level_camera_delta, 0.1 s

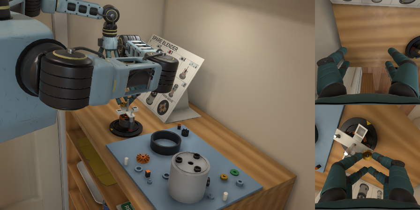R -72 480 993, 0 100 -1, -91 0 42, 18, tips 18 -17 131, 19 17 130, -19 7 127, -19 -6 127. L -171 417 1192, 0 100 -1, 52 -1 -85, 91, tips 18 53 131, 19 -54 131, -19 -53 131, -19 53 131. Base. Camera 577, 5 44 90, 99 -10 0

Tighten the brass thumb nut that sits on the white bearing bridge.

R487500502501428501503t500498500i500501500m500501500r500498500 L500500500500500500501i500500500m500500500r500500500 B500500500
